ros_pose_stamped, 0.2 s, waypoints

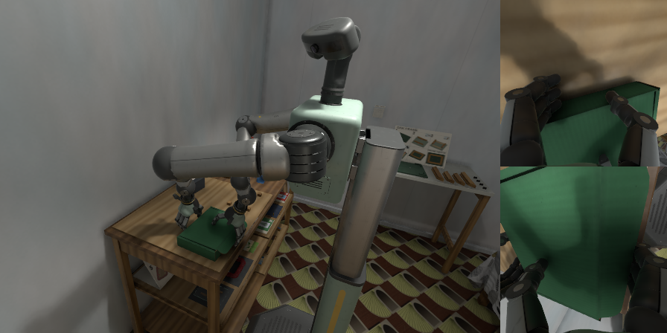R 390 12 58, 39 0 -92, -92 2 -39, 116, tips 0 -66 145, 23 68 146, 0 68 145, -23 68 146. L 570 17 54, 11 -26 -96, -28 -94 22, 70, tips 0 44 145, 23 -43 147, 0 -43 146, -23 -43 146. Base. Camera -17 778 798, 34 -84 -43, -91 -40 6
right_pose: {position: {x: 0.3898, y: 0.0122, z: 0.0582}, orientation: {x: -0.687, y: 0.699, z: -0.139, w: 0.140}}
right_gripper: {position: 0.1162}
right_thumb: {thumb_x: 0.0000, thumb_y: -0.0662, thumb_z: 0.1449}
right_index: {index_x: 0.0230, index_y: 0.0681, index_z: 0.1455}
right_middle: {middle_x: 0.0000, middle_y: 0.0676, middle_z: 0.1455}
right_ring: {ring_x: -0.0230, ring_y: 0.0677, ring_z: 0.1457}
left_pose: {position: {x: 0.5699, y: 0.0172, z: 0.0541}, orientation: {x: 0.981, y: -0.132, z: 0.072, w: 0.121}}
left_gripper: {position: 0.0698}
left_thumb: {thumb_x: 0.0000, thumb_y: 0.0443, thumb_z: 0.1448}
left_index: {index_x: 0.0230, index_y: -0.0427, index_z: 0.1468}
left_middle: {middle_x: 0.0000, middle_y: -0.0432, middle_z: 0.1465}
left_ring: {ring_x: -0.0230, ring_y: -0.0430, ring_z: 0.1463}
base: {forward: 0.0000, left: 0.0000, turn_left: 0.000}

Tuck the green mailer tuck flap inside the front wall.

right_pose: {position: {x: 0.4049, y: 0.0114, z: 0.0594}, orientation: {x: -0.686, y: 0.698, z: -0.143, w: 0.143}}
right_gripper: {position: 0.1028}
right_thumb: {thumb_x: 0.0000, thumb_y: -0.0664, thumb_z: 0.1448}
right_index: {index_x: 0.0230, index_y: 0.0631, index_z: 0.1465}
right_middle: {middle_x: 0.0000, middle_y: 0.0637, middle_z: 0.1467}
right_ring: {ring_x: -0.0230, ring_y: 0.0637, ring_z: 0.1467}
left_pose: {position: {x: 0.5666, y: 0.0171, z: 0.0525}, orientation: {x: 0.981, y: -0.136, z: 0.069, w: 0.119}}
left_gripper: {position: 0.0707}
left_thumb: {thumb_x: 0.0000, thumb_y: 0.0448, thumb_z: 0.1448}
left_index: {index_x: 0.0230, index_y: -0.0434, index_z: 0.1468}
left_middle: {middle_x: 0.0000, middle_y: -0.0433, middle_z: 0.1464}
left_ring: {ring_x: -0.0230, ring_y: -0.0431, ring_z: 0.1463}
base: {forward: -0.0001, left: 0.0002, turn_left: 0.000}
